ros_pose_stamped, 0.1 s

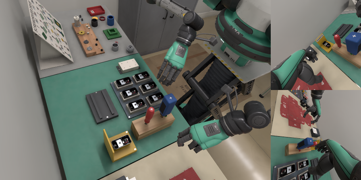R 382 -7 1041, 20 -10 -98, 66 75 6, 66, tips 15 7 124, 21 87 125, 4 88 125, -12 88 122, -28 89 109. L 439 245 1002, -1 -3 -100, -97 26 0, 54, tips 15 -12 124, 23 -81 125, 6 -81 126, -10 -40 66, -21 -40 59. Base. Camera 775 337 1584, -35 -49 -80, -89 45 11
right_pose: {position: {x: 0.3823, y: -0.0070, z: 1.0408}, orientation: {x: 0.354, y: 0.929, z: -0.011, w: 0.111}}
right_gripper: {position: 0.0659}
right_thumb: {thumb_x: 0.0152, thumb_y: 0.0066, thumb_z: 0.1243}
right_index: {index_x: 0.0208, index_y: 0.0872, index_z: 0.1252}
right_middle: {middle_x: 0.0041, middle_y: 0.0879, middle_z: 0.1251}
right_ring: {ring_x: -0.0124, ring_y: 0.0883, ring_z: 0.1218}
right_little: {little_x: -0.0279, little_y: 0.0894, little_z: 0.1089}
left_pose: {position: {x: 0.4395, y: 0.2451, z: 1.0020}, orientation: {x: 0.607, y: -0.794, z: 0.007, w: 0.012}}
left_gripper: {position: 0.0538}
left_thumb: {thumb_x: 0.0151, thumb_y: -0.0122, thumb_z: 0.1243}
left_index: {index_x: 0.0235, index_y: -0.0809, index_z: 0.1251}
left_middle: {middle_x: 0.0061, middle_y: -0.0811, middle_z: 0.1255}
left_ring: {ring_x: -0.0098, ring_y: -0.0399, ring_z: 0.0661}
left_little: {little_x: -0.0210, little_y: -0.0395, little_z: 0.0595}
base: {forward: 0.0000, left: 0.0000, turn_left: 0.000}

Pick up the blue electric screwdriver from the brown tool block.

right_pose: {position: {x: 0.3919, y: 0.0264, z: 1.0433}, orientation: {x: 0.203, y: 0.976, z: 0.032, w: 0.067}}
right_gripper: {position: 0.0660}
right_thumb: {thumb_x: 0.0151, thumb_y: 0.0063, thumb_z: 0.1243}
right_index: {index_x: 0.0209, index_y: 0.0869, index_z: 0.1251}
right_middle: {middle_x: 0.0040, middle_y: 0.0877, middle_z: 0.1251}
right_ring: {ring_x: -0.0124, ring_y: 0.0885, ring_z: 0.1218}
left_pose: {position: {x: 0.4396, y: 0.2452, z: 1.0021}, orientation: {x: 0.607, y: -0.794, z: 0.007, w: 0.012}}
left_gripper: {position: 0.0539}
left_thumb: {thumb_x: 0.0151, thumb_y: -0.0117, thumb_z: 0.1243}
left_index: {index_x: 0.0235, index_y: -0.0811, index_z: 0.1251}
left_little: {little_x: -0.0207, little_y: -0.0395, little_z: 0.0596}
base: {forward: 0.0001, left: -0.0001, turn_left: 0.000}
